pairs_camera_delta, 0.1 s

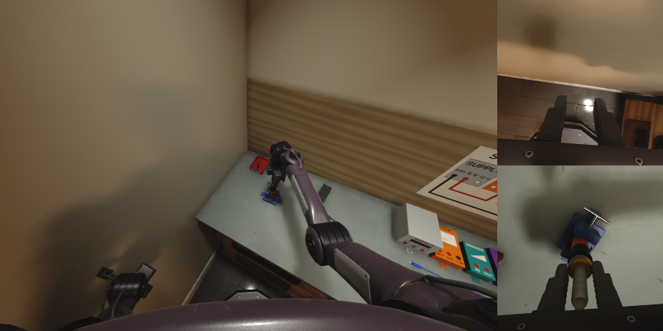R 126 79 823, 0 66 75, 13 75 -65, 26. L -376 412 593, -35 49 80, 42 -68 60, 30. Base. Camera 823, 0 -66 -75

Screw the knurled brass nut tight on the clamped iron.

R: position x=+0 y=+3 z=-1 rotation rx=-0.6 ry=+17.2 rz=+19.5 grip=-26 | L: position x=+0 y=+0 z=-1 | base forward=+0 left=+0 turn_left=+0.0
